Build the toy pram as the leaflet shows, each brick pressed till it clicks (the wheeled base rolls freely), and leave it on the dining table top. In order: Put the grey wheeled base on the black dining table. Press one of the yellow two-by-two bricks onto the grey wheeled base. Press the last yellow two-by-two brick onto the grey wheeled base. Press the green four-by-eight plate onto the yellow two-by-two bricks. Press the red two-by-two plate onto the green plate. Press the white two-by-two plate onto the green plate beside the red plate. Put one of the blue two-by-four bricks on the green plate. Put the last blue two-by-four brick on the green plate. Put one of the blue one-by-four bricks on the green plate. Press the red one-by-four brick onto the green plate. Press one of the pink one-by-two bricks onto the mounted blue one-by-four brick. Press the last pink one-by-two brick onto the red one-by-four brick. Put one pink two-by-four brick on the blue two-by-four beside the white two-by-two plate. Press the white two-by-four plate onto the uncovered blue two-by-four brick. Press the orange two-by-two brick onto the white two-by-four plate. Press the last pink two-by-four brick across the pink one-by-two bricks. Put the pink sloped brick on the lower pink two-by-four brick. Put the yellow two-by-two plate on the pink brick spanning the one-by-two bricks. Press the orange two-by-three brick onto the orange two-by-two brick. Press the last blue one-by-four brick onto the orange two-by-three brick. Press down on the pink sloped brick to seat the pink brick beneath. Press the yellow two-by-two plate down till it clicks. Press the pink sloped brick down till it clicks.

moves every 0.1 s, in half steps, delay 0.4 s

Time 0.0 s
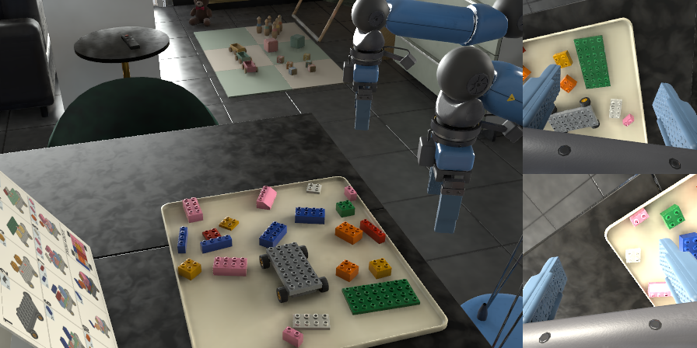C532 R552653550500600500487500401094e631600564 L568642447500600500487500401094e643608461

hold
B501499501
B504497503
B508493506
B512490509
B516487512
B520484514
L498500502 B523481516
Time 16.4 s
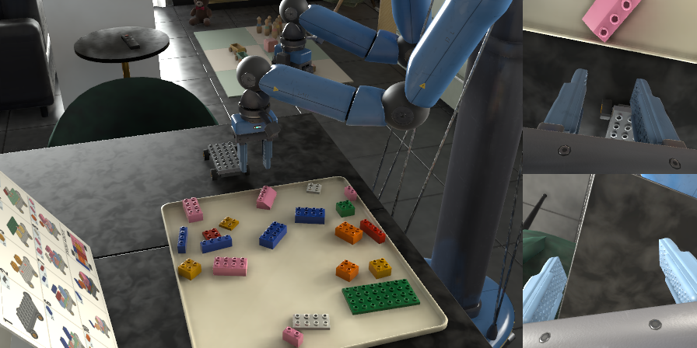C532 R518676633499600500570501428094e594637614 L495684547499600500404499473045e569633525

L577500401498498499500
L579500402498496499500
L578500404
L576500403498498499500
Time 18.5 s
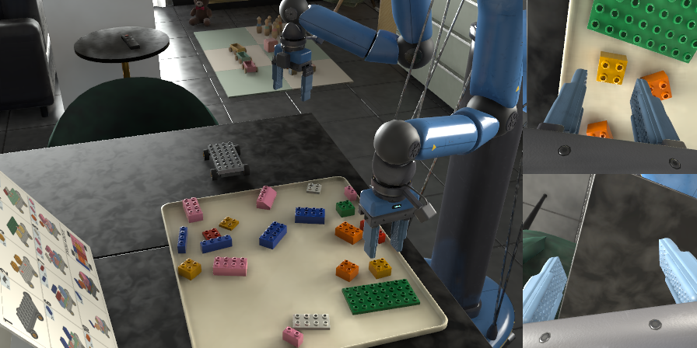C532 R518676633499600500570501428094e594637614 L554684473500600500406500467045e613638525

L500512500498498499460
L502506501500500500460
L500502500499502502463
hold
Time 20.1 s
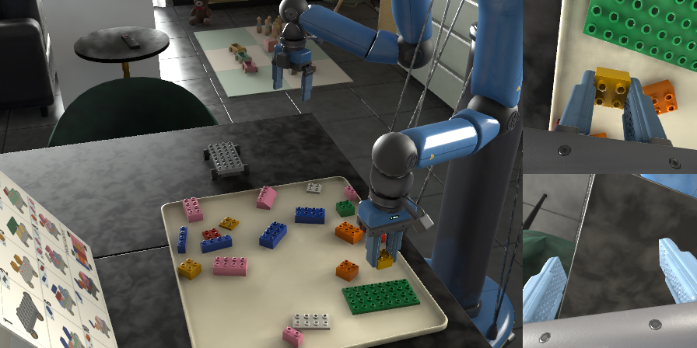C532 R518676633499600500570501428094e594637614 L554688473500600499406500466030e614638526

hold
hold
R500502500 L500502500
R500510500e500512500 L500510500e500512500
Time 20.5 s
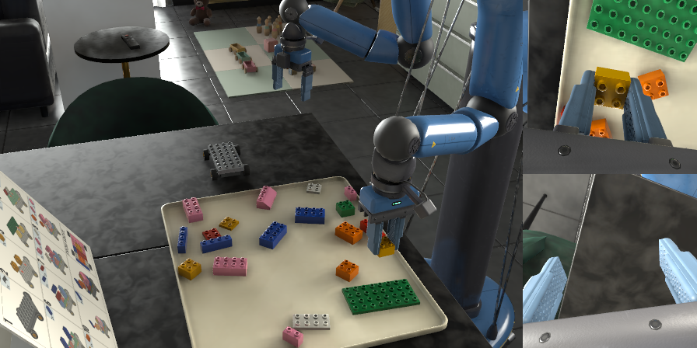C532 R518676633499600500570501428094e594637614 L554682473500600500406500466030e613638525

R500516500e500518500 L500516500e500518500
R500512500e500514500 L500510500e500514500
L500502500
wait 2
L489500513
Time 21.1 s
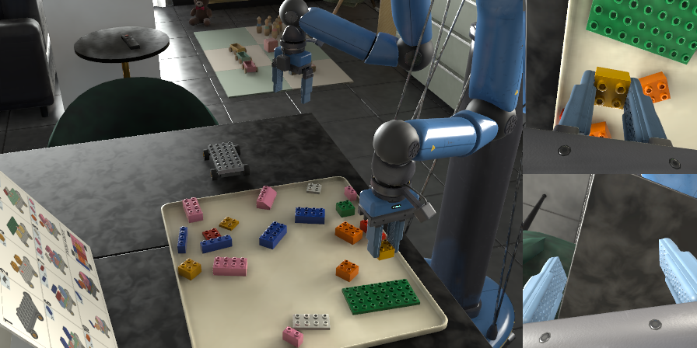C532 R518678633499600500570501428094e594639614 L554684473500600500406500466030e613640525

L476500528
L465500543
L455498555
L444498568502502501500
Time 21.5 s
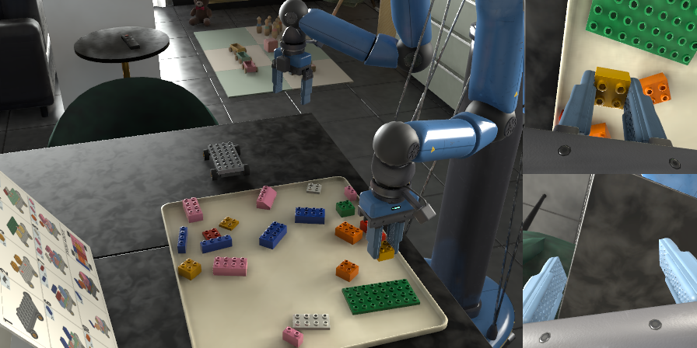C532 R518679633499600500570501428094e594640614 L554684473500600500406500466030e613641525

L434498579
L427498587502502501500
L421498592502504501500
L421498594
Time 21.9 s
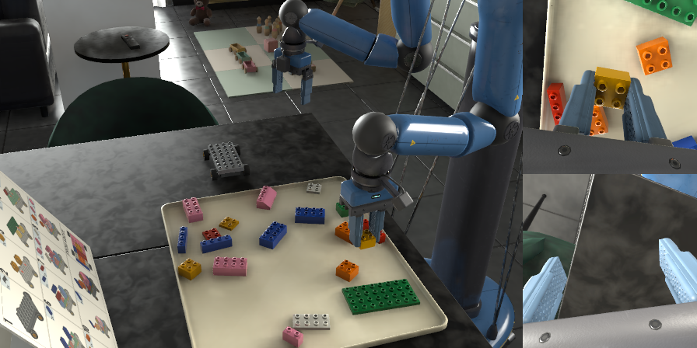C532 R518679633499600500570501428094e594640614 L545684483501600499406500467030e614641522

L422498594502502501500
L422498594502502501500
L422498594502504501500
L422498594
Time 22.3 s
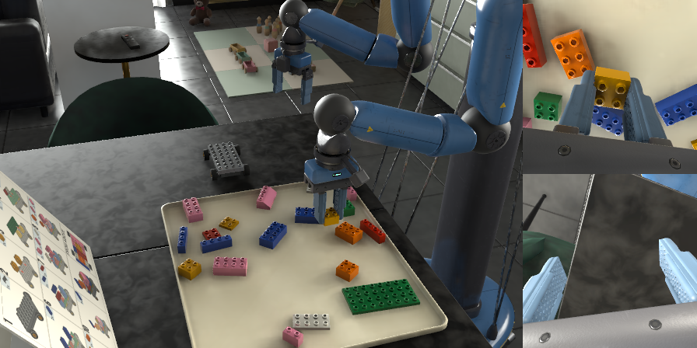C532 R518679633499600500570501428094e594640614 L529684502501600499405500469030e607642516

L421498592501502503500
L421498592501504503500
L421496594
L421496592502502501500
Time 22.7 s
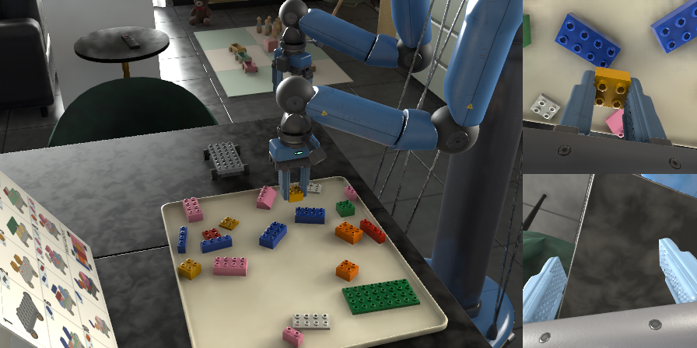C532 R518679633499600500570501428094e594640614 L512684523501600499404501471030e592642515

L424498591502502501500
L430498584
L438496572
R500498500 L449500559502502501500
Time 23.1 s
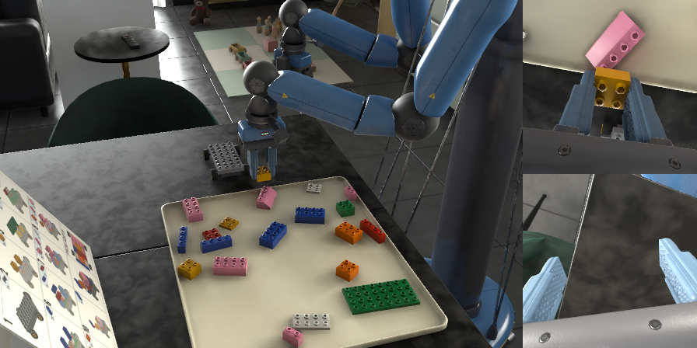C532 R518679633499600500570501428094e594640614 L495683543500600499404500473030e574638522

L460504544
L477510526
L491514510
L499510502
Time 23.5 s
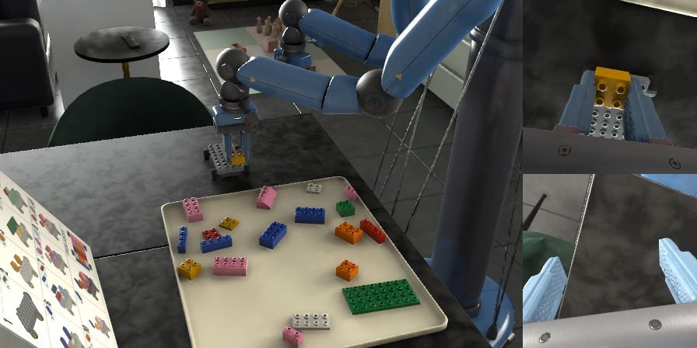C532 R518679633499600500570501428094e594640614 L481683561500600500404500474030e557629531

hold
L501500498
hold
L500500500
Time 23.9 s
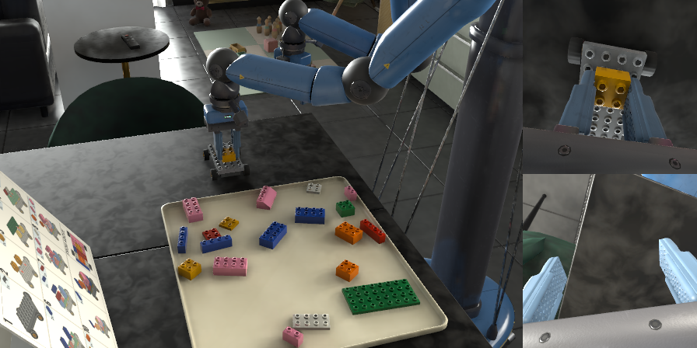C532 R518678633499600500570501428094e594640614 L477686565500600500403500474030e551624535

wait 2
L500502500
L500504500500498500500
L500506500
L500508500
L503510499
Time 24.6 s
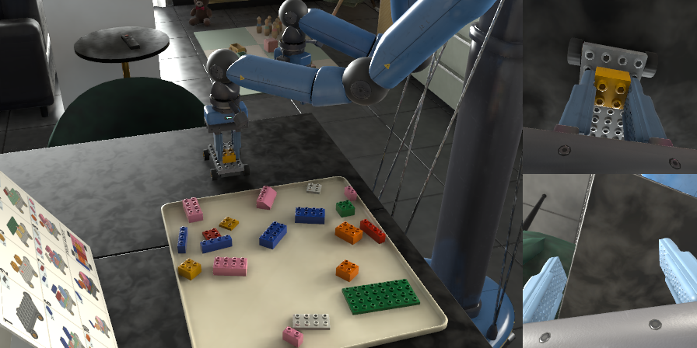C532 R518678633499600500570501428094e593640614 L477686565500600500403500474030e551624535

L503514499
L503518497
L505522497498500499500
hold
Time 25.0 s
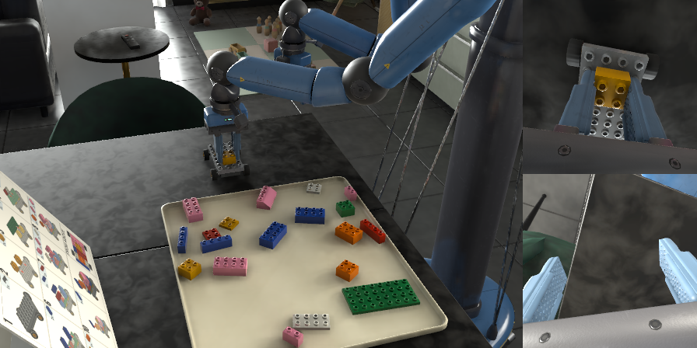C532 R518678633499600500570501428094e593640614 L477687565500600500404500473030e551624535

hold
L503510497
L501502498
hold
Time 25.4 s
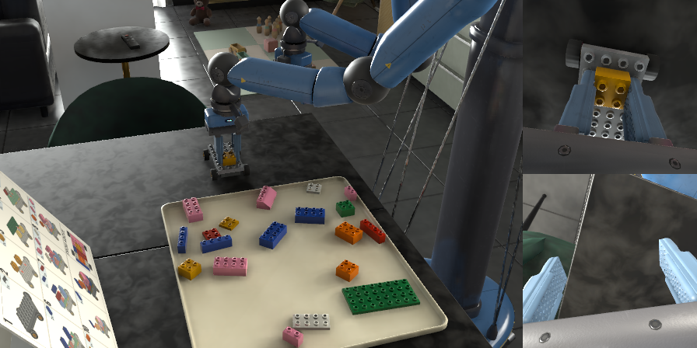C532 R518678633499600500570501428094e594640614 L477688565499600500404499473030e551624535

hold
hold
L500500500500500500510
hold
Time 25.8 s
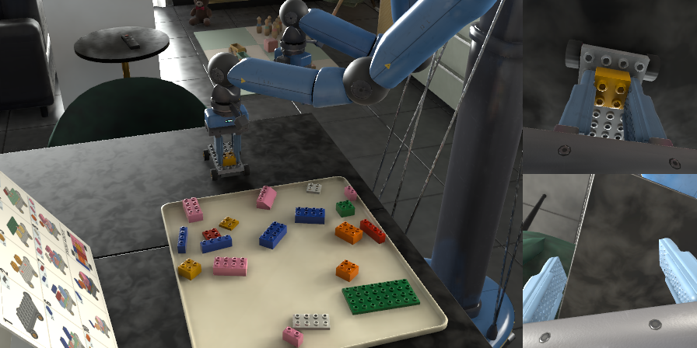C532 R518678633499600500570501428094e594640614 L477688565500600500404500473030e551624535

hold
hold
hold
hold
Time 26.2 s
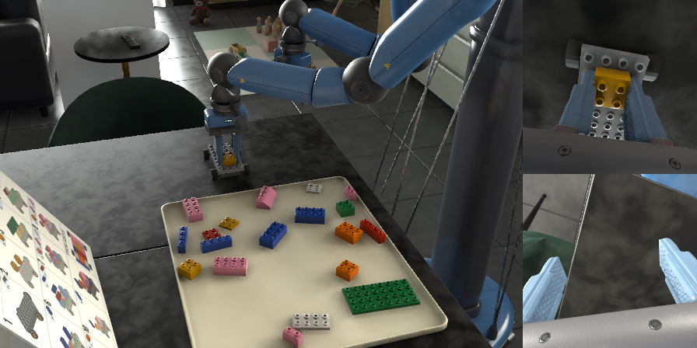C532 R518678633499600500570501428094e593640614 L477688565500600500404500473030e551624535

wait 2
L500482500
L501464498
L499452489
L497452472500496500494
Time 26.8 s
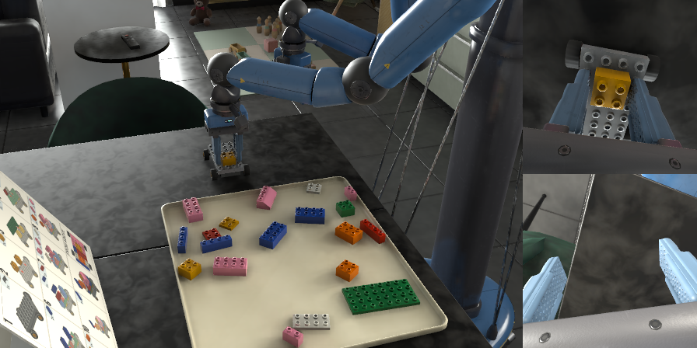C532 R518678633499600500570501428094e593640614 L477688565500600500404500473040e551624535

L491470438500490500500
L485492405500484500500
L482504389501480498500
L481508384500476500500
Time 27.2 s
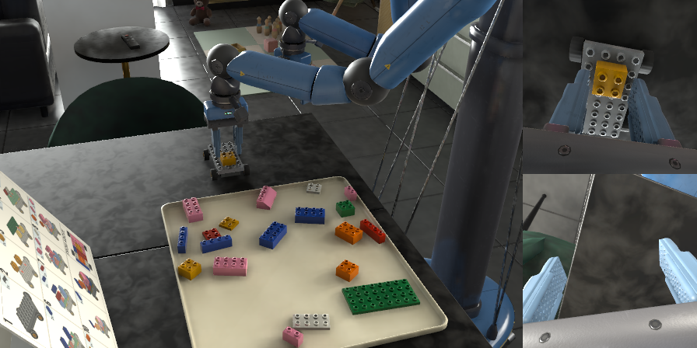C532 R518678633499600500570501428094e593640614 L477682565500600500404500474040e551624535

L481508384498474499500
L483508385498472499500
L481506384500470500500
L481508386500470500500
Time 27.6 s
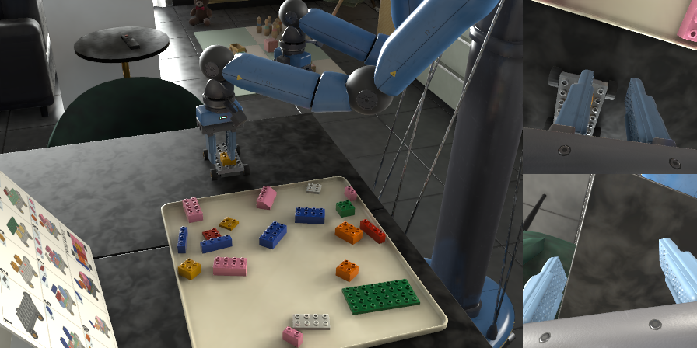C532 R518678633499600500570501428094e593640614 L474678546500600500407500463034e551626527

L481508384499470502500
L481506384497470501500
L483506385498474499500
L483506387500476500500
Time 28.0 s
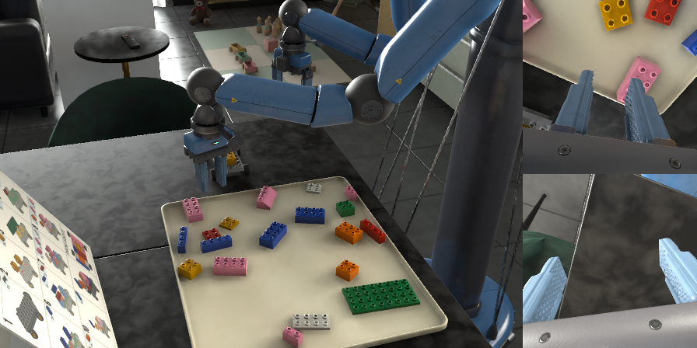C532 R518678633499600500570501428094e593640614 L470680521500600500417500444034e549626517

L485506398500480500500
L486504415498486499500
L489502437497490501500
L493500458499494502500
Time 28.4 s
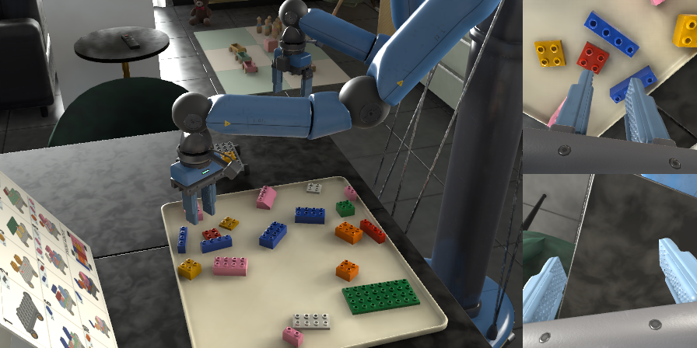C532 R518678633499600500570501428094e594640614 L466682495500600500431500427034e545622507

L498500480
hold
hold
hold
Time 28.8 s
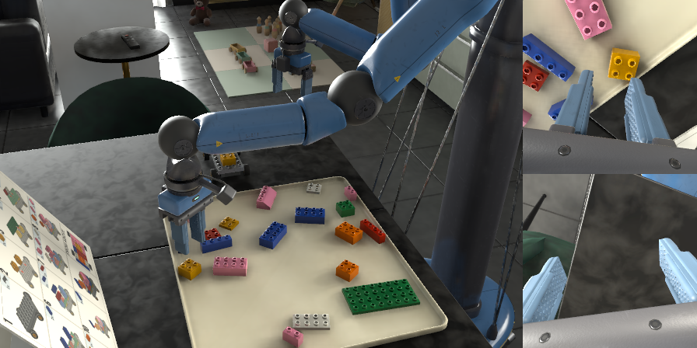C532 R518678633499600500570501428094e594640614 L463683476500600500441500420034e539615497

L500500500
L500504500
L500518500
L498534499
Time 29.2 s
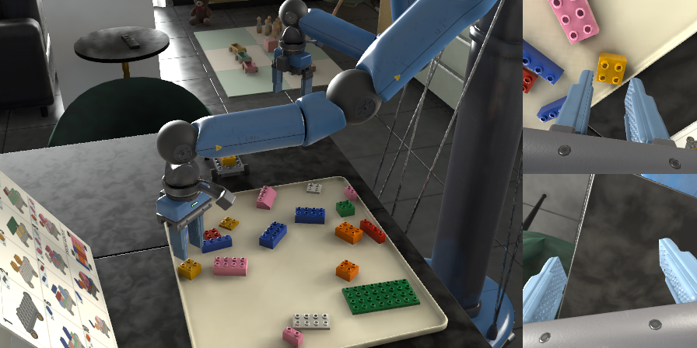C532 R518678633499600500570501428094e594640614 L462683474500600500441500419034e539614496

L498538499
L498530499500500500466
L500518500
L500508500
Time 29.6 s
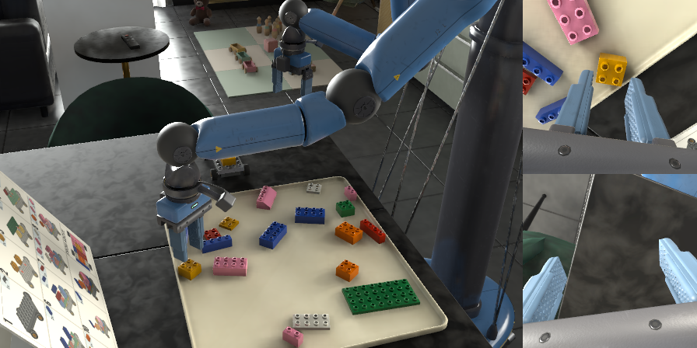C532 R518678633499600500570501428094e593640614 L462685474500600500441500419034e538614496

hold
hold
hold
hold
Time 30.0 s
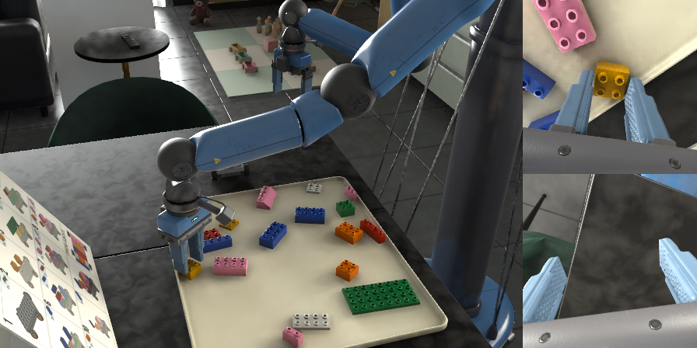C532 R518678633499600500570501428094e593640614 L462692474500600500441500419034e536611495

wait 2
L500484500
L501466503
L503452518
L505448537500504500500
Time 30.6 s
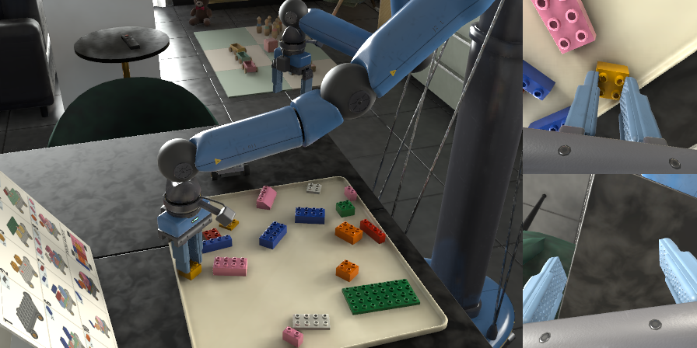C532 R518678633499600500570501428094e594640614 L462692474500600500441500419024e536611495

L507460568500510500500
L510478596500514500500
L512490611501518498500
L512492618501522498500
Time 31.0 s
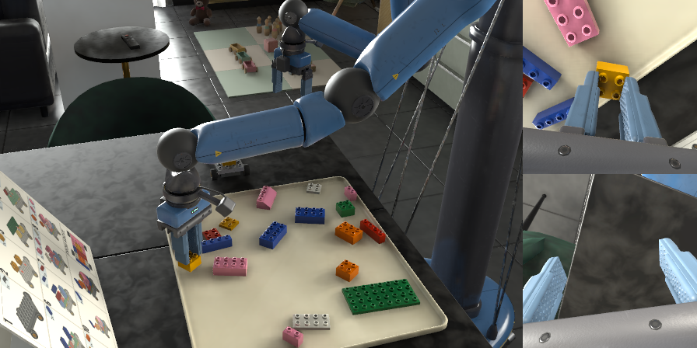C532 R518678633499600500570501428094e593640614 L462686475500600500441500419024e538614497

L511494620500524500500
L511494620500526500500
L514492618501528498500
L512492618502528501500
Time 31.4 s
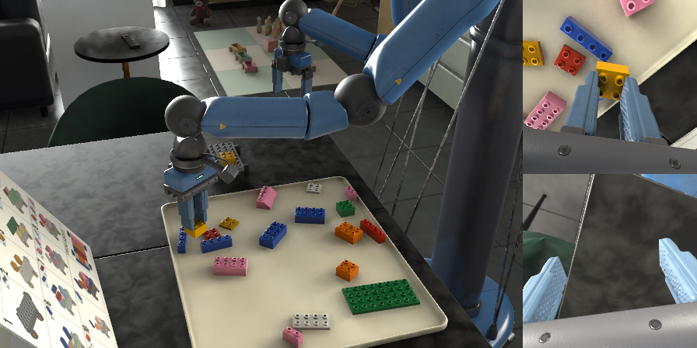C532 R518678633499600500570501428094e593640614 L464679494500600500433500425024e543621506

L512494618502528501500
L511494620500528500500
L511492620500526500500
L511492620502524501500
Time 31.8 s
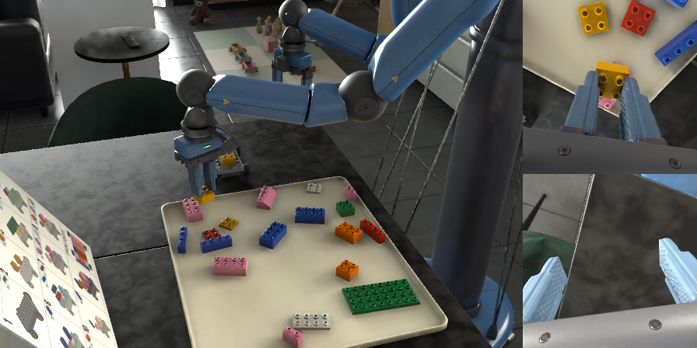C532 R518678633499600500570501428094e593640614 L467678520500600499420500440024e546624517

L512492618502522501500
L513494614501520498500
L510494604500516500500
L508500591502510501500
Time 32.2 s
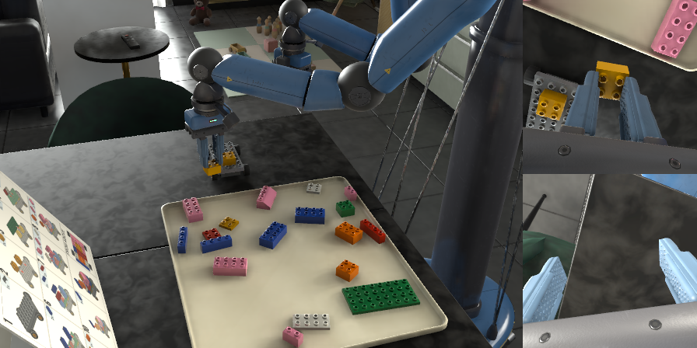C532 R518678633499600500570501428094e593640614 L469677546500600499409499458024e547623528

L507518563
L505534537500502500500
L503534516
L499522504
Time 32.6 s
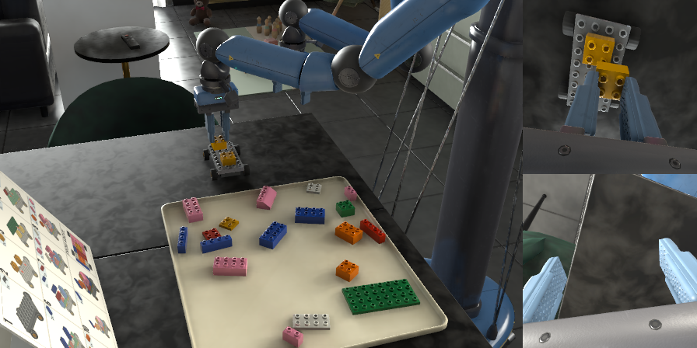C532 R518678633499600500570501428094e594640614 L472675571500600499404500472024e545618539

L498512499
hold
hold
hold
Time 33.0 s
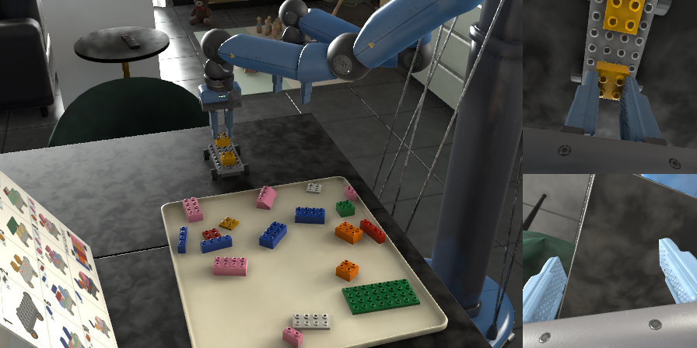C532 R518678633499600500570501428094e594640614 L473681581500600499403500474024e543615545

hold
L503502499
L503504499
L500506500
L500508500
L500510500
